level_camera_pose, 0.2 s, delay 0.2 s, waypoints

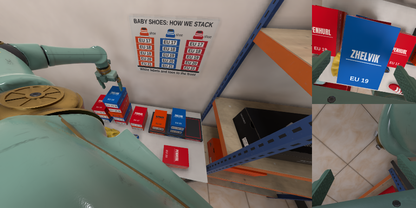R 233 944 -282, 0 100 0, -75 0 66, 110. L -281 450 508, 1 100 0, 98 -1 -19, 110. Base. Head 41 50. Camera 1505, 0 77 64, 100 0 0
R558736180500600500425500566110 L430613377501600500598499481110 B500500500 E500500

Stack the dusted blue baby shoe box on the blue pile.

R558736180499600500425499567110 L430623375501600500598499482110 B499500500
